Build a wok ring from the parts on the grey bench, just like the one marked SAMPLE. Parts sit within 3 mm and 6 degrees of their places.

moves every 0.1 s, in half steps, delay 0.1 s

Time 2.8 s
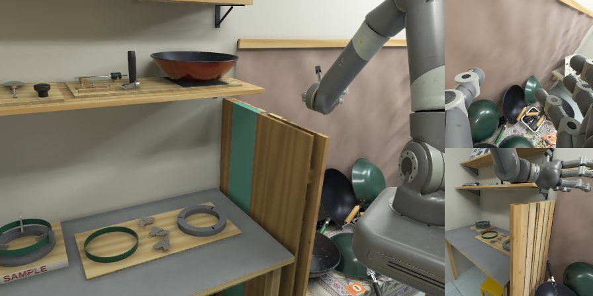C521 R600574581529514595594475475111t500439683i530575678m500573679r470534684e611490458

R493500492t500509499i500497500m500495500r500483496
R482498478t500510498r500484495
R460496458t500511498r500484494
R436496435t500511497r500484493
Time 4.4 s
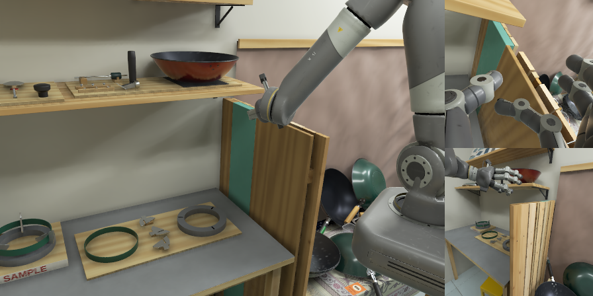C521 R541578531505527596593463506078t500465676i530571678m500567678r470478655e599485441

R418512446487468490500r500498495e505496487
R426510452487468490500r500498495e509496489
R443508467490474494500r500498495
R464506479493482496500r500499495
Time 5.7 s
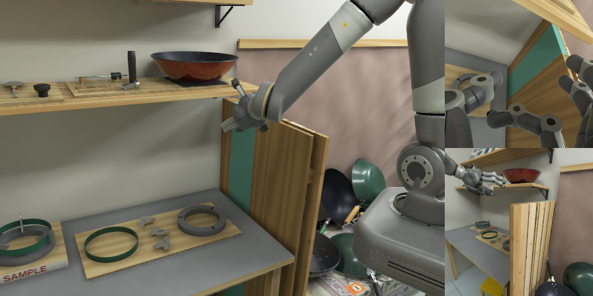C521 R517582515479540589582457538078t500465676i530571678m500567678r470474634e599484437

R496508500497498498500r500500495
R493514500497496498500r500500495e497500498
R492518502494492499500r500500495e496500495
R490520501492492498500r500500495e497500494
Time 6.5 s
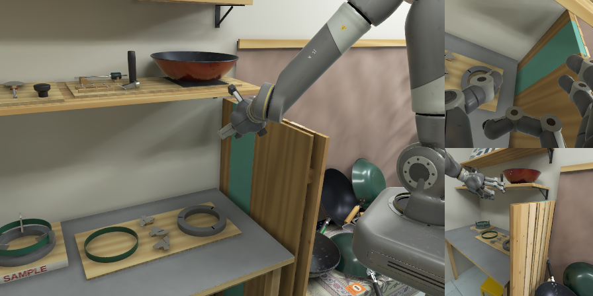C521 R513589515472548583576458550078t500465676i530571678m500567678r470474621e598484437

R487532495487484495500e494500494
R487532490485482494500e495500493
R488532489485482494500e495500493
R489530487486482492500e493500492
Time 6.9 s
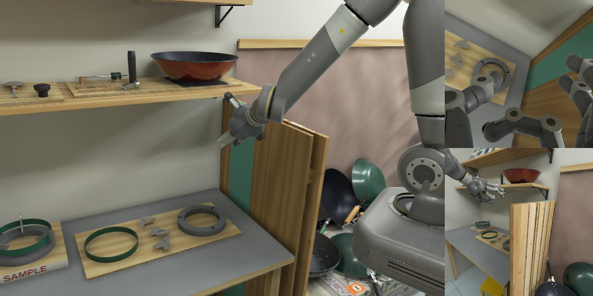C521 R510596513465557574567460563078t500465676i530571678m500567678r470475619e596484435

R492530486486480492500e494500490
R493526484485480494500e496498491
R497524482483480493500e496498491
R499524481483480493500e496500491
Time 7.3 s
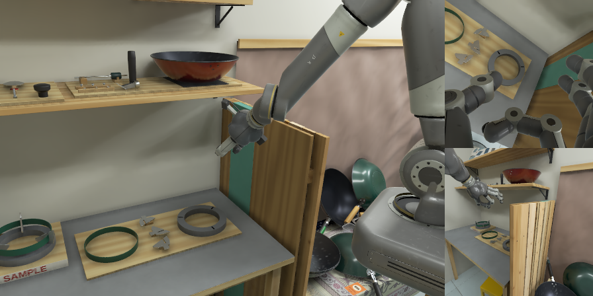C521 R508603510458567562555464576078t500465676i530571678m500567678r470475619e594485434

R500522479485480494500e496500491
R503518479486480492500e498500492
R506516478486480492500e498500492
R508514479487482495500e498500492
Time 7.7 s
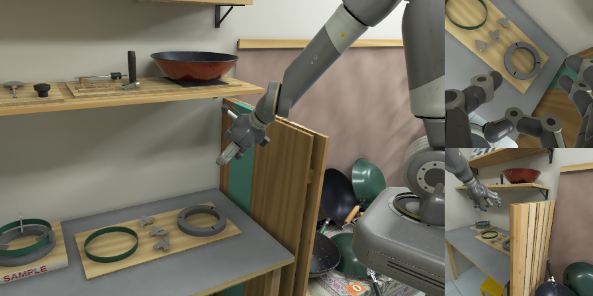C521 R508608505454575547540470587078t500465676i530571678m500567678r470475619e594484431

R508512479487484495500
R509510480487486495500
R511508481489486496500
R510504483491488495500
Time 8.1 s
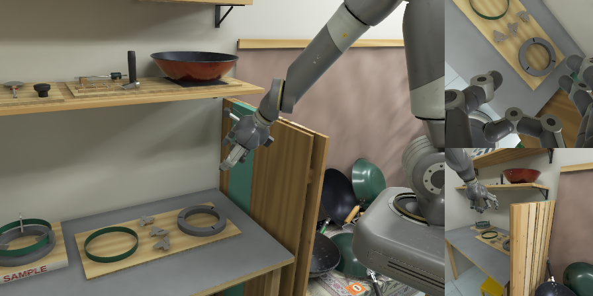C521 R509611500452581534527477594078t500465676i530571678m500567678r470475619e593484429

R511502485491490495500e496500491
R509502484492490498500e493500492
R505502487494492499500
R507502492495496497500
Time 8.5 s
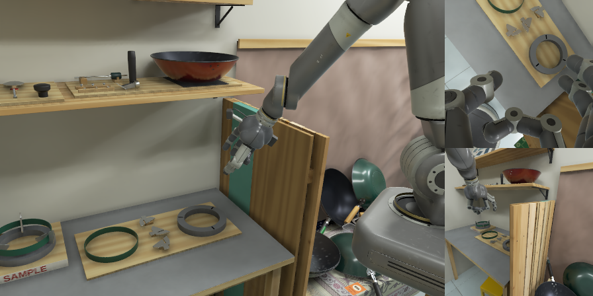C521 R511612496452584524518483597078t500465676i530571678m500567678r470475619e593484428

R505500496497496498500
hold
hold
hold
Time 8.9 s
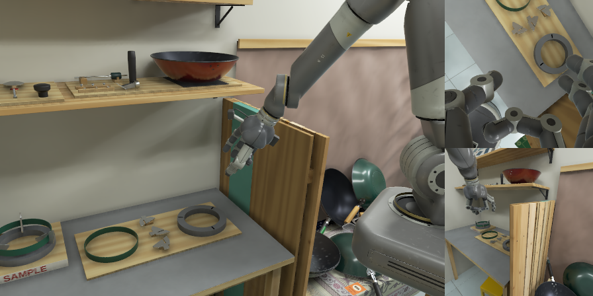C521 R512612494452586521515485598078t500465676i530571678m500567678r470475619e594484428

B505500508
B516500524
R496502500 B528501542
B535502553
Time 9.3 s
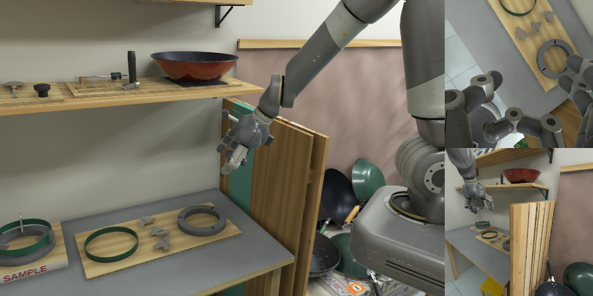C521 R505611491451585518511485598078t500465676i530571678m500567678r470475619e591484429

B537502556
R501500498 B533502550
B525501537
B513500518
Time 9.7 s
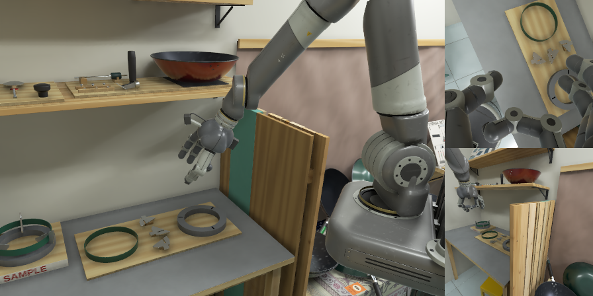C521 R480612479449586510494485599078t500465676i530571678m500567678r470475619e575484431

hold
R506496501 B500500501
B502500503
R497502501 B503500505
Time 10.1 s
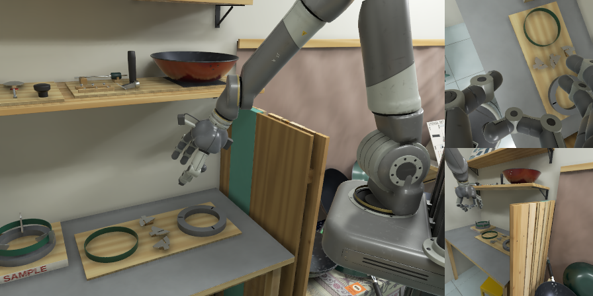C521 R478612477449585509493485599078t500465676i530571678m500567678r470475619e571484431

B504500506
B504500507
B505500508
B506500509
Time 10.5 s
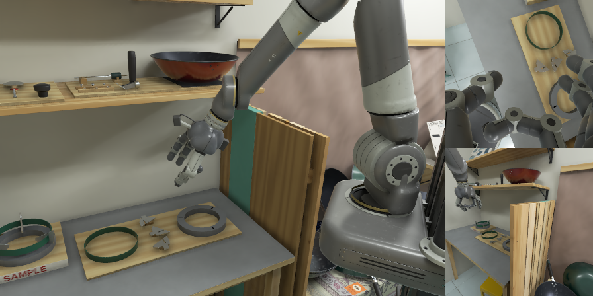C521 R475612475449586508491485598078t500465676i530571678m500567678r470475619e570484431

B507500511
B508500512
B508500512
B509500513
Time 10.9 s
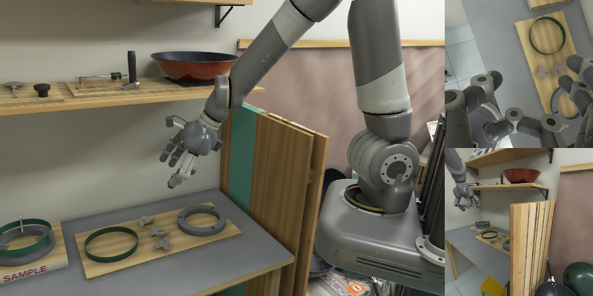C521 R470612472449586506487485598078t500465676i530571678m500567678r470475619e567484431

B509500514
B510500515
B510500515
B510500515
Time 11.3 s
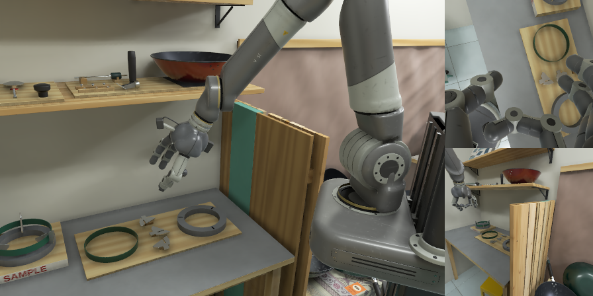C521 R464612468448586504483485597078t500465676i530571678m500567678r470475619e562484431

B510500516
B511500516
B511500516
B510500516
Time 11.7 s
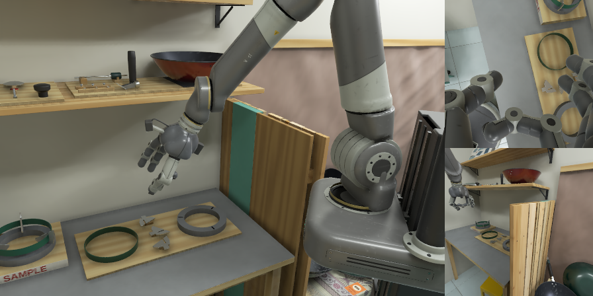C521 R457612463448586502478485596078t500465676i530571678m500567678r470475619e558484431

B510500516
B510500515
B510500515
B510500514
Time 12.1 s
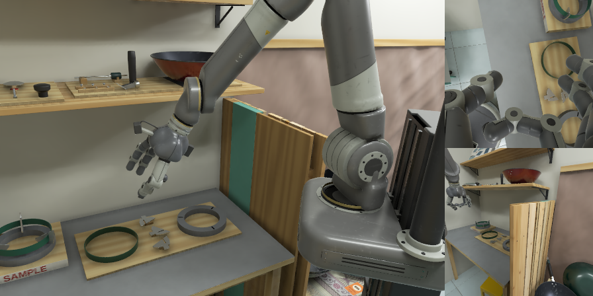C521 R451612457448586499474485595078t500465676i530571678m500567678r470475619e553484430

B509500513
B508500513
B508500512
B507500511
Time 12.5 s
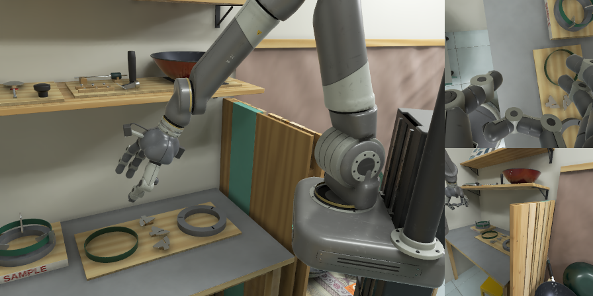C521 R446612452448586497470485594078t500465676i530571678m500567678r470475619e549484429

B506500510
B506500509
B505500507
B504500506
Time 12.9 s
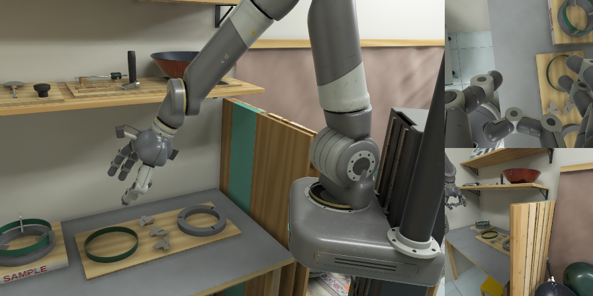C521 R443612448448586495467485593078t500465676i530571678m500567678r470475619e546484429

B503500505
B502500503
B501500502
hold
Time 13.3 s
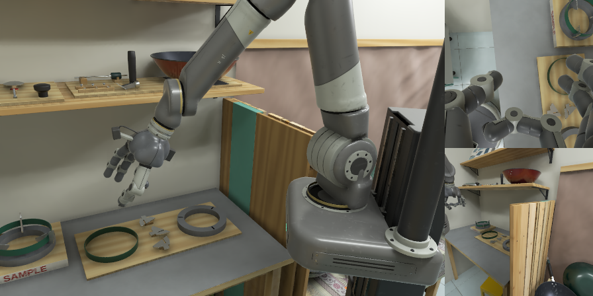C521 R442612447449586495466485593078t500465676i530571678m500567678r470475619e545484428

hold
hold
hold
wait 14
R500504500
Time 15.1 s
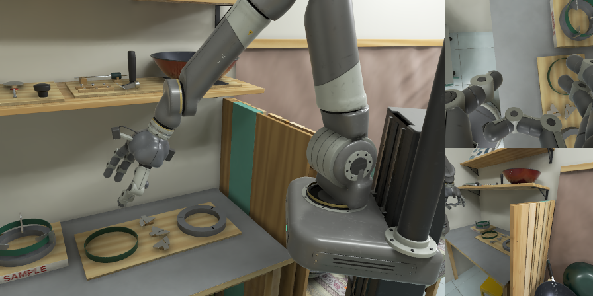C521 R442612447448586495466485593078t500465676i530571678m500567678r470475619e545484428

R500512500e500512500
R500524500e503526499
R500534500e503536499
R500544500e497540501
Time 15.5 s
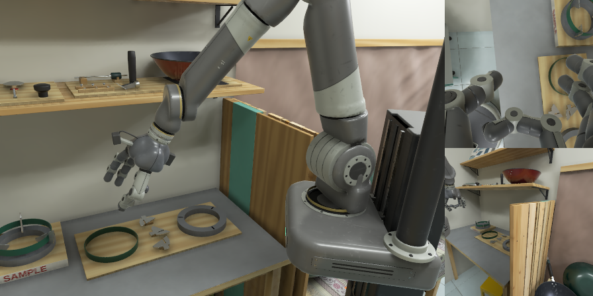C521 R442616446449586495466485593078t500465676i530571678m500567678r470475619e544487428

R500550500e492542502
R500548500e493542500
R500542500e498540499
R500538500e500540500
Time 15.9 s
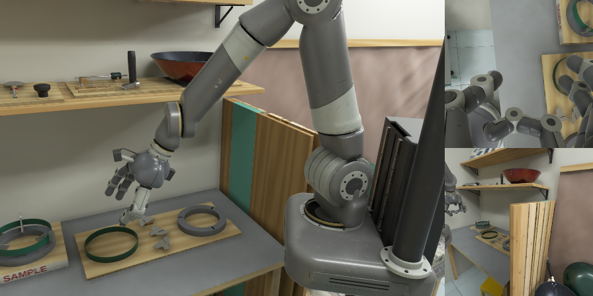C521 R442627446449586495466485593078t500465676i530571678m500567678r470475619e543496428

R499536502e502538501
R499538502e502540501
R500540500e503540499
R503540499e503540499
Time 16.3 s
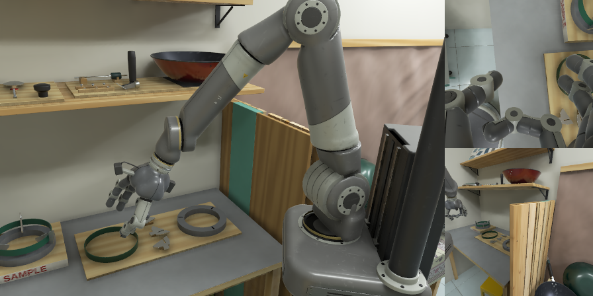C521 R441636447448586495466485593078t500465676i530571678m500567678r470475619e543505428

R502538501e502540501
R500540500e500540500
R500540500e498540499
R500540500e500540500
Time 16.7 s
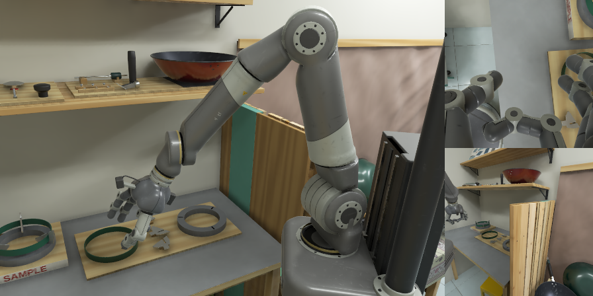C521 R442645446448586495466485593078t500465676i530571678m500567678r470475619e543514428

R500538500e502540501
R500536500e503540499
R500530500e507538500
R500518500e509528501
